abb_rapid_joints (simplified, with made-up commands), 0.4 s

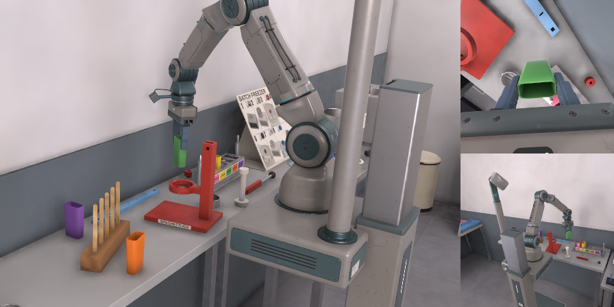R joints -5 30 -24 108 16 46 -84, 529 -121 179, 0 -1 -100, 83 -56 1, 51. Torso joints 553. Base. Camera -437 1356 701, 45 -84 -30, -87 -49 7
MoveAbsJ [-4.9,29.5,-24.5,107.6,16.1,45.9,-83.8], v10, fine, tool0;
g_MoveTo 51.4;
Set_torso [553.5];
Set_base [0.0,0.0,0.0];

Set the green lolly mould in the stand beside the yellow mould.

MoveAbsJ [1.6,25.5,-25.4,100.9,12.6,56.1,-92.2], v300, fine, tool0;
g_MoveTo 47.5;
